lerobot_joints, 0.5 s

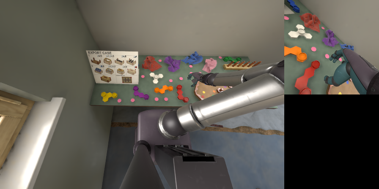R joints 73 40 29 115 58 15 -114, 422 -251 183, 0 0 -100, 99 11 0, 54, tips 15 12 124, 24 81 125, 6 82 125, -10 40 66, -22 39 60. Torso joints 770. Base. Camera 1 152 863, 41 0 -91, 0 -100 0
{"j1.pos": 72.6, "j2.pos": 40.4, "j3.pos": 29.4, "j4.pos": 115.2, "j5.pos": 58.3, "j6.pos": 14.7, "j7.pos": -113.9, "grip.pos": 56, "thumb_x.pos": 15.1, "thumb_y.pos": 12.3, "thumb_z.pos": 124.2, "index_x.pos": 23.5, "index_y.pos": 81.3, "index_z.pos": 125.2, "middle_x.pos": 6.0, "middle_y.pos": 81.7, "middle_z.pos": 125.1, "ring_x.pos": -10.0, "ring_y.pos": 40.2, "ring_z.pos": 66.2, "little_x.pos": -21.5, "little_y.pos": 39.0, "little_z.pos": 59.6, "t1.pos": 770.5, "forward.pos": 0.0, "left.pos": 0.0, "turn_left.pos": 0.0}

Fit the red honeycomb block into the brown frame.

{"j1.pos": 72.5, "j2.pos": 40.1, "j3.pos": 29.3, "j4.pos": 115.2, "j5.pos": 58.1, "j6.pos": 14.9, "j7.pos": -113.6, "grip.pos": 56, "thumb_x.pos": 15.2, "thumb_y.pos": 11.7, "thumb_z.pos": 124.2, "index_x.pos": 23.5, "index_y.pos": 81.9, "index_z.pos": 125.2, "middle_x.pos": 5.9, "middle_y.pos": 81.9, "middle_z.pos": 125.1, "ring_x.pos": -10.0, "ring_y.pos": 40.2, "ring_z.pos": 66.4, "little_x.pos": -21.1, "little_y.pos": 39.0, "little_z.pos": 59.5, "t1.pos": 719.4, "forward.pos": 0.0, "left.pos": 0.0, "turn_left.pos": 0.0}
